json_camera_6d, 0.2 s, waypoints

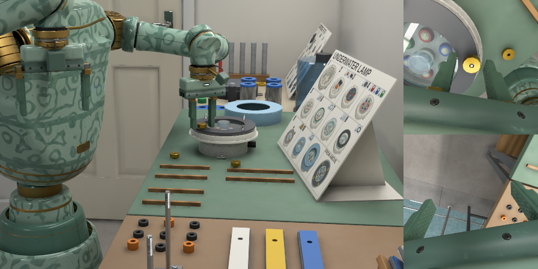R -289 -55 1192, -1 96 28, 91 -10 40, 110. L 2 -29 1577, 0 96 28, -92 11 -37, 40. Base. Camera 1319, 0 -96 -28
{"right": {"position": [-0.289, -0.055, 1.192], "rotation": [-0.414, -0.261, 0.872, 0.910, -0.103, 0.401], "gripper": 0.110}, "left": {"position": [0.002, -0.029, 1.577], "rotation": [0.387, 0.259, -0.885, -0.922, 0.105, -0.373], "gripper": 0.040}, "base": [0.000, 0.000, 0.000]}

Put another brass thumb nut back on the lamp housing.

{"right": {"position": [-0.289, -0.055, 1.192], "rotation": [-0.414, -0.260, 0.872, 0.910, -0.104, 0.401], "gripper": 0.110}, "left": {"position": [0.002, -0.040, 1.576], "rotation": [0.399, 0.258, -0.880, -0.917, 0.109, -0.384], "gripper": 0.040}, "base": [0.000, 0.000, 0.000]}
